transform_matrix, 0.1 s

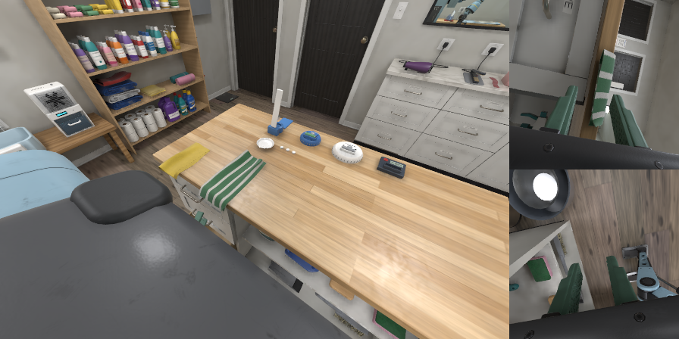R 240 -459 799, 0 -1 -100, -100 0 0, 31. L 293 364 819, 92 38 5, -5 -1 100, 41. Base. Head 35 46. Camera 152 46 1368, 57 40 -72, 57 -82 0
right matrix: 0.001 -1.000 0.000 0.240 -1.000 -0.001 -0.011 -0.459 0.011 0.000 -1.000 0.799; gripper: 0.031
left matrix: -0.377 -0.054 0.925 0.293 0.926 -0.005 0.377 0.364 -0.016 0.999 0.052 0.819; gripper: 0.041
base: 0.000 0.000 0.000
head: 0.612 0.804

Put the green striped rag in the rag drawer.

left matrix: -0.371 -0.164 0.914 0.300 0.927 -0.004 0.375 0.351 -0.058 0.986 0.154 0.826
